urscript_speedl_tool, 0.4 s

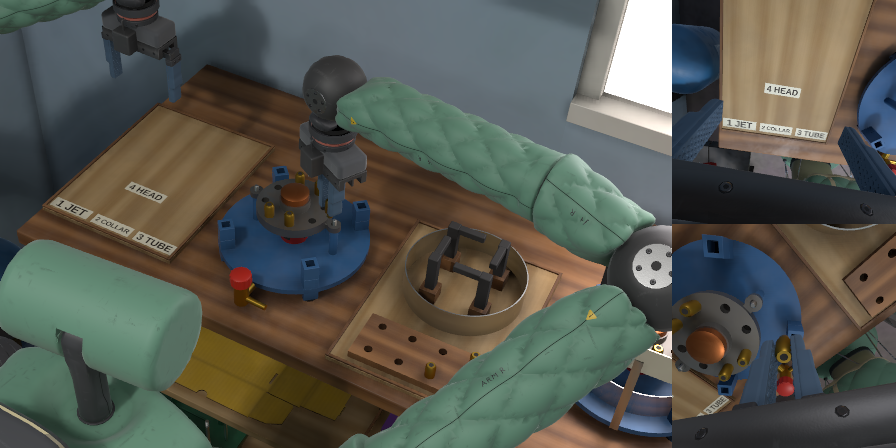R 33 1011 1118, 1 100 0, 53 -1 -85, 14. L -270 966 1348, 0 100 0, 86 0 -52, 110. Camera 1188, 3 69 73, 100 -4 0

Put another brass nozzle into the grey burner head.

speedl(in_tool([-0.065, -0.210, 0.000, 0.01, 0.00, 0.15]), a=5) # right
rq_move(255) # right
speedl(in_tool([0.000, 0.000, 0.000, 0.00, 0.00, 0.00]), a=5) # left
rq_move(0) # left
